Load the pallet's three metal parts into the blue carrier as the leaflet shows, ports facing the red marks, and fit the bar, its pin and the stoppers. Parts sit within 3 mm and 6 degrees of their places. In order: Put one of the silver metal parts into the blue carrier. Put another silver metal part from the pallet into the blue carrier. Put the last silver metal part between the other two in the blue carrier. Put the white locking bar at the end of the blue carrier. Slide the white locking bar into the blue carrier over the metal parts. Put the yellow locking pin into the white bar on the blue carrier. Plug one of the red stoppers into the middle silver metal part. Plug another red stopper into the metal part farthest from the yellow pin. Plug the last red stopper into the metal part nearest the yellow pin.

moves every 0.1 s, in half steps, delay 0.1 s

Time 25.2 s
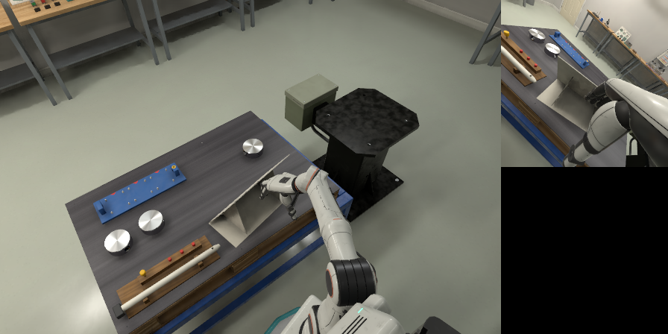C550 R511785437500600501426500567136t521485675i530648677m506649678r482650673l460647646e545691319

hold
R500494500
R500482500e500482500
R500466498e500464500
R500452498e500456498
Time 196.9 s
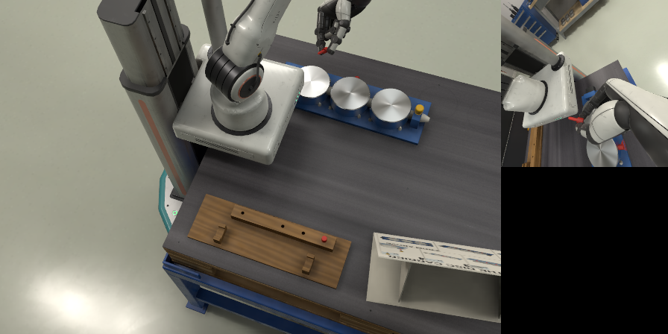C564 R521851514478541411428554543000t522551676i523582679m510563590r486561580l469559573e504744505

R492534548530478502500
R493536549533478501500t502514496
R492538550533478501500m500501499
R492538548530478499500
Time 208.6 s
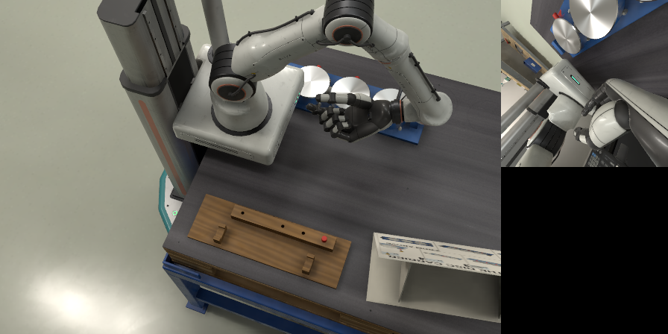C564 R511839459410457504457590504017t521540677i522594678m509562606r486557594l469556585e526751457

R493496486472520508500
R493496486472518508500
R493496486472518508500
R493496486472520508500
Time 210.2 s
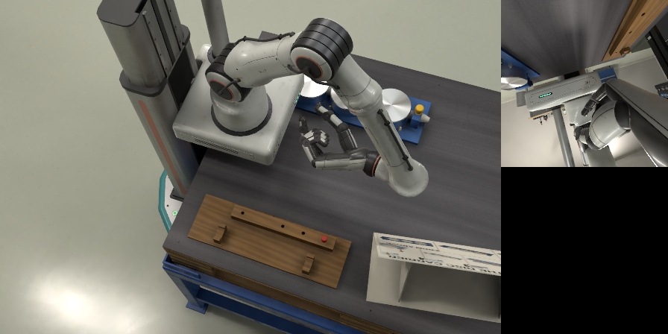C564 R507837446454477585423559474017t521540677i522594678m509562606r486557594l469556585e509744432

R475494464478520511500
R485496477486510507500
hold
hold
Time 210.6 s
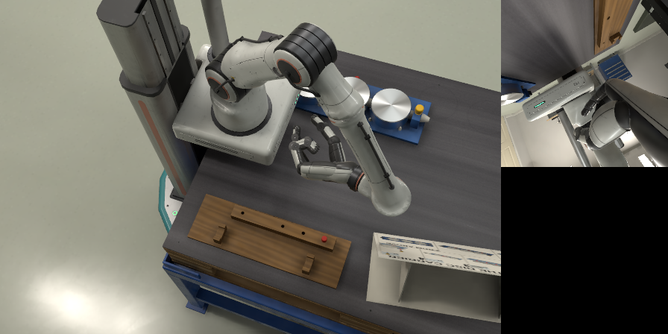C564 R503836439468488594416549478017t521540677i522594678m509562606r486557594l469556585e502742428

hold
hold
hold
hold
R497500503
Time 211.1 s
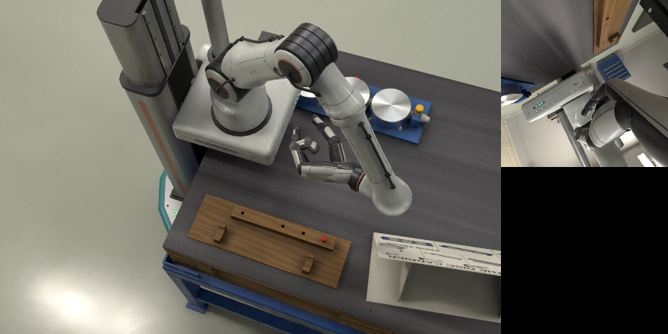C564 R503836439467488594416549477017t521540677i522594678m509562606r486557594l469556585e502742428

hold
R499498502
hold
hold
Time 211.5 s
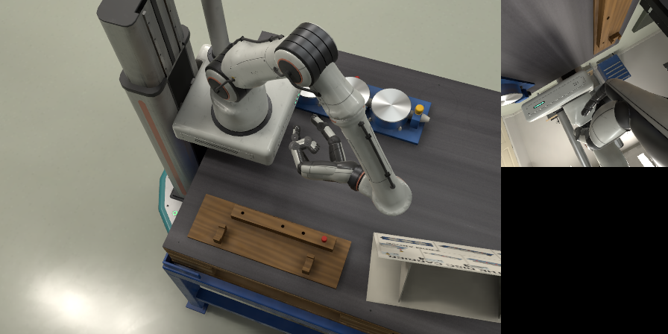C564 R503836440467488594416549477017t521540677i522594678m509562606r486557594l469556585e502742428

R485498480491512505500
R475498458481522510500
R468500445477526512500
R472506446477526512500
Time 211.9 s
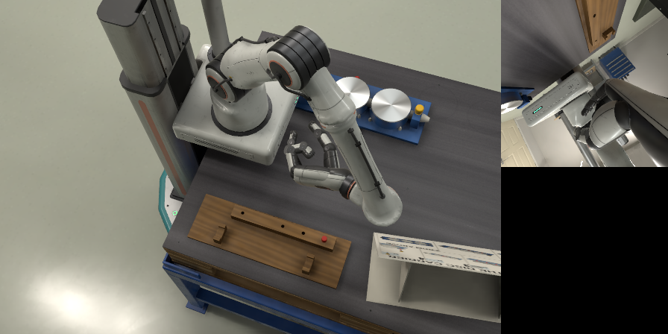C564 R501836434478495597411542482017t521540677i522594678m509562606r486557594l469556585e498741425

R476512444477526512500
R482516441478524513500
R488524436477524515500
R497530435477524518500
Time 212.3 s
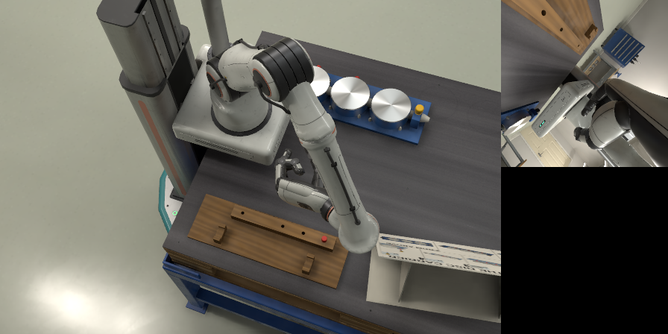C564 R497840421498511599405531494017t521540677i522594678m509562606r486557594l469556585e491741419

R504536436477524518500
R511540436477522518500
R518544434477522518500
R522546435479522519500
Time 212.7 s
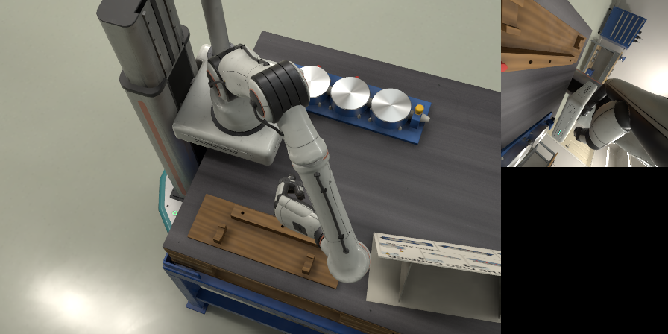C564 R500850406512528595402518507017t521540677i522594678m509562606r486557594l469556585e489747410

R527550434479524519500
R530550436479524519500
R530550439480522517500
R529552443479520516500
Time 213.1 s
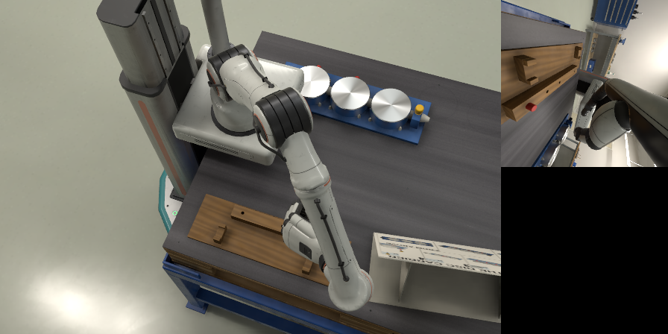C564 R507863389523546585403505524017t521540677i522594678m509562606r486557594l469556585e491760399

R524552455483516512500
R521550465487514510500
R514544477491510505500
R507536488493506502500
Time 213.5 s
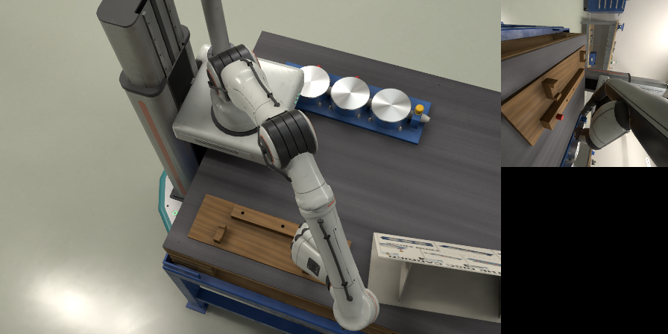C564 R512874381527555579405499533017t521540677i522594678m509562606r486557594l469556585e493767395

R503530497
R500522500
R500510503
R499502502
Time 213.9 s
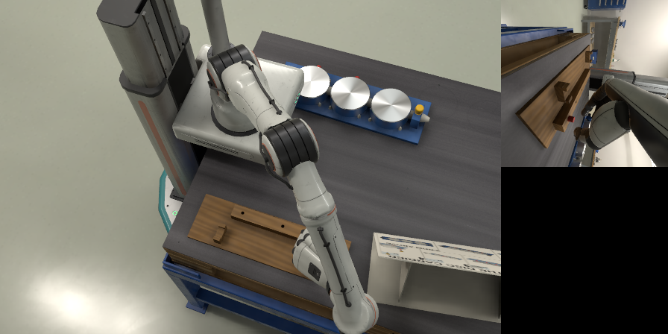C564 R512880380528557577406499534017t521540677i522594678m509562606r486557594l469556585e493772393

hold
hold
R500498503
hold
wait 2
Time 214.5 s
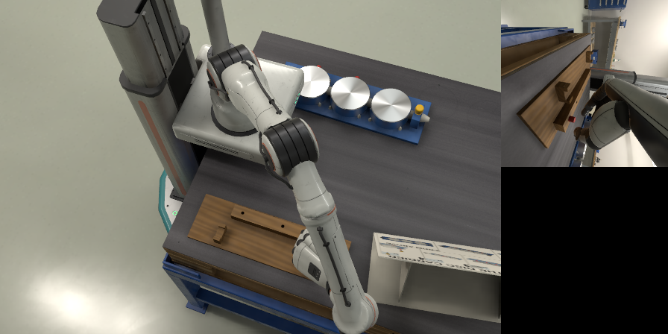C564 R512880380528557577406500534017t521540677i522594678m509562606r486557594l469556585e493772393

R500506503
R502514504
R502520504
R500522503
R500518503
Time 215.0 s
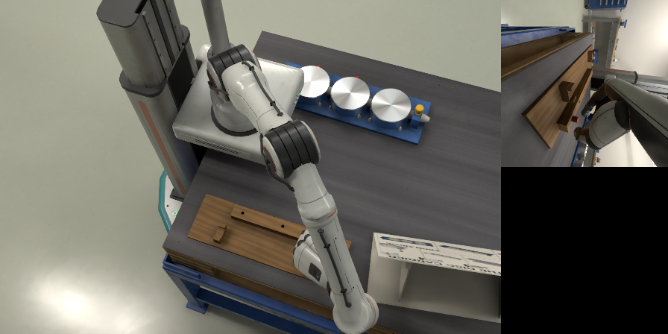C564 R513883380528557577406500534017t521540677i522594678m509562606r486557594l469556585e494774392

R499512502
R499506502
hold
hold
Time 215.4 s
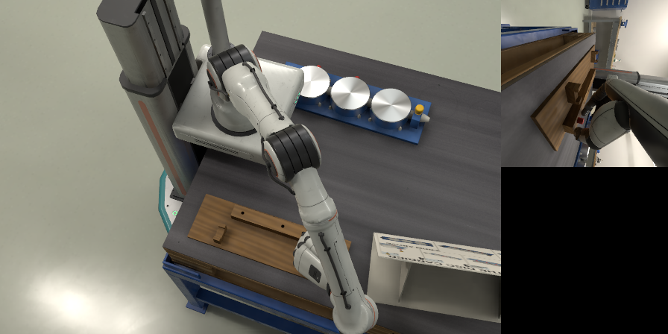C564 R513886380528557577406500534017t521540677i522594678m509562606r486557594l469556585e494776391

Rt500503500i499499500
Rt500506500i500496500
hold
R499498502t501500500i500496500
Rt500500499i500495500
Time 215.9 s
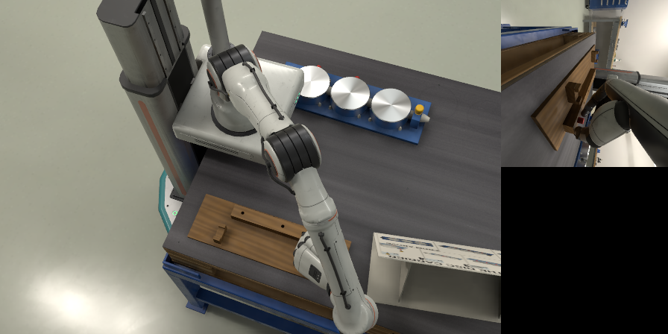C564 R513886380528557577406500535013t521542677i522591678m509562606r486557594l469556585e494776391

hold
Ri500495500
Ri501495500
Ri501494500
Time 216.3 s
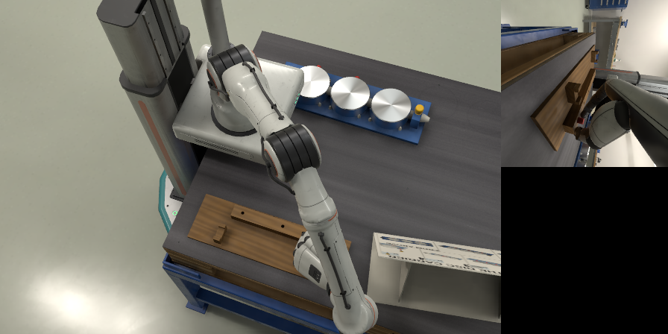C564 R513886380528557577406500534012t521541676i522587678m509562606r486557594l469556585e494776391

Ri501493500
Ri501493499
Ri501492499
Rt500499500i501492499
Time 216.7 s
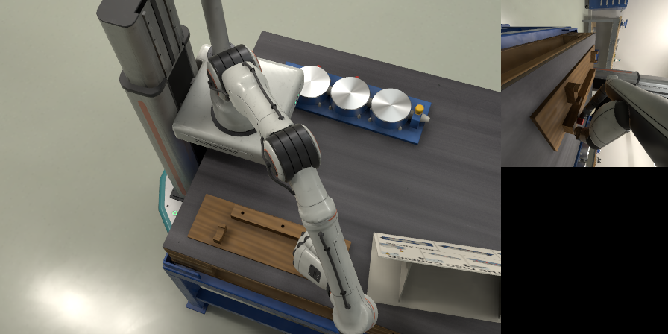C564 R513886380528557577406499534009t521541676i522581679m509562606r486557594l469556585e494776391

Rt500501500i500497499
Rt500506499i501493497m500500498r500501498l501500498
Rt501511498i502488495m500499495r500500496l501501496
Rt501513497i502485495r500500496
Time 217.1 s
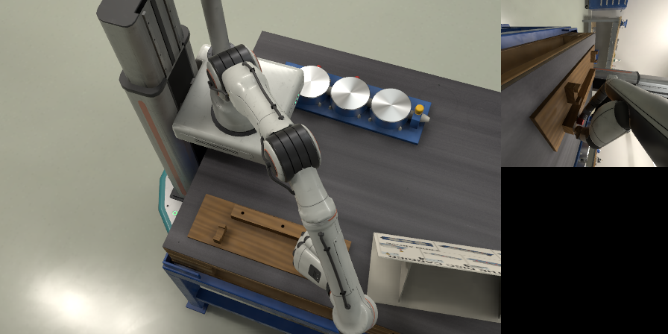C564 R513886380528557577406499534005t521545676i523579678m509562605r486557593l470556584e494776391

Rm500500495r500500496l501501496
Ri503486495m500500495r500500496l501501497
Rr500500496l501501497
Rm500500496r499501496l500501497
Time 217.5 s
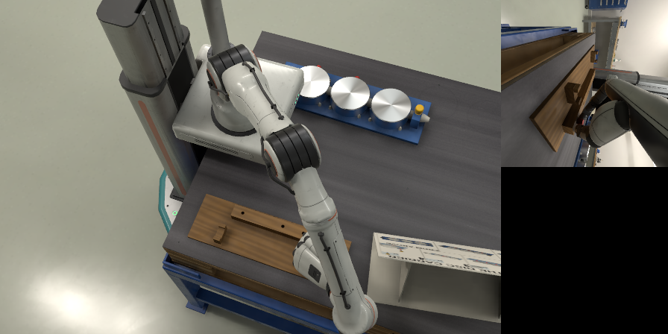C564 R513886380528557577406499534002t522547675i523578678m509562598r486557587l470557579e494776391

Ri502486495m500500496r499501496l500500497
R502496501m500500496r500501496l500501497
R502490501m500500496r500501496l500501497
R502478501t501510497m500501496l500501497
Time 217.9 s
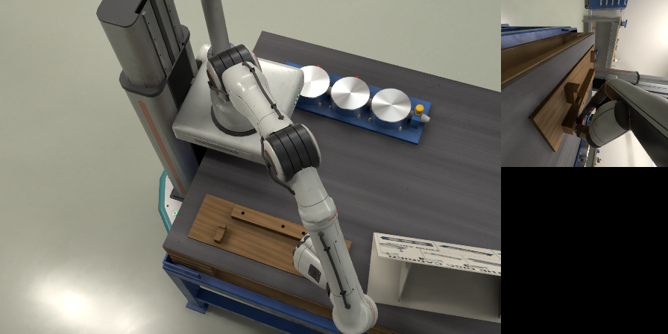C564 R513886380528557577406499534002t522547675i523577678m509562593r486558583l470558575e494776392

R500470500t501509498i502488496r499502498l500501498
R499460502t501510498i502487496m500502498
R499450504501498498500t501510497r499502499
R495444512504496495500t501510497i502489496m500501499r500502499
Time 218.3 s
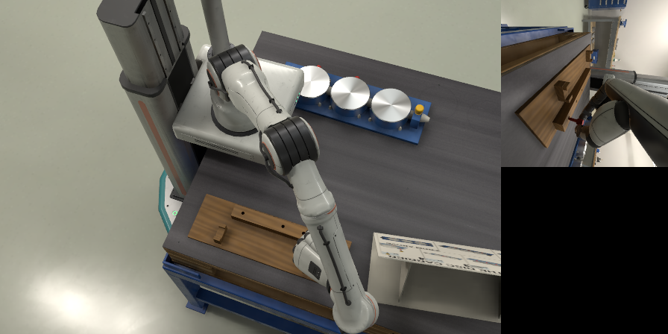C564 R513878380528557577406500535003t521546676i523577678m509564590r486560580l469560573e493771393

R492438525508494494500t501511497i502488495
R485436540512490492500
R481436551516486487500i502488496
R476440563520484483500
